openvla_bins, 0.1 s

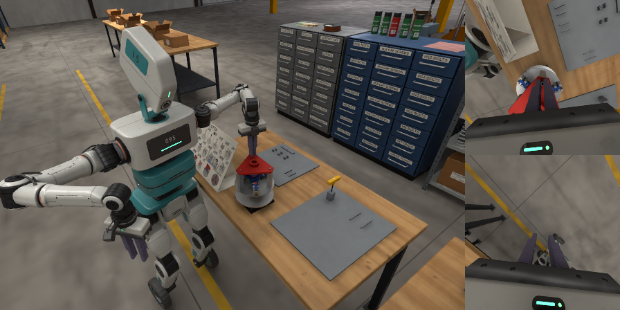R -307 330 901, 4 83 56, -96 -11 25, 30. L 101 -13 1379, 5 83 56, 93 -24 27, 8. Base. Camera 1789, -5 -83 -56

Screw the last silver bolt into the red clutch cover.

128 128 128 128 128 128 60 128 128 128 128 128 128 35 128 128 128
